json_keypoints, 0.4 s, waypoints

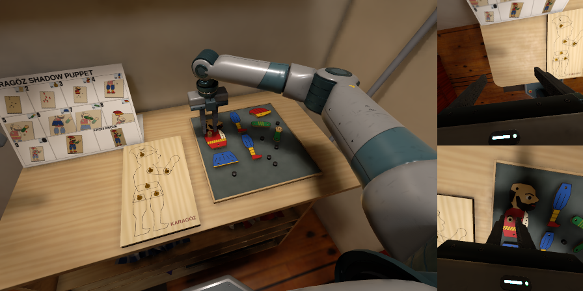R 681 -142 57, 0 0 -100, -1 -100 0, 30. L 529 410 295, 0 0 -100, 0 -100 0, 128. Base. Head -16 49. Camera 131 -20 602, 63 -18 -75, -28 -96 0
{"right": {"points": [680.8, -141.8, 177.0, 681.0, -117.0, 57.0, 680.5, -166.6, 57.0]}, "left": {"points": [529.6, 409.7, 415.5, 529.4, 335.7, 295.5, 529.4, 483.7, 295.5]}, "base": [0.0, 0.0, 0.000], "head": [-0.279, 0.849]}

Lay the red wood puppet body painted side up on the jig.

{"right": {"points": [679.3, -141.9, 154.8, 679.5, -117.5, 34.7, 679.5, -167.1, 34.9]}, "left": {"points": [529.7, 409.6, 415.5, 529.4, 335.6, 295.5, 529.4, 483.6, 295.5]}, "base": [0.1, 0.0, 0.000]}
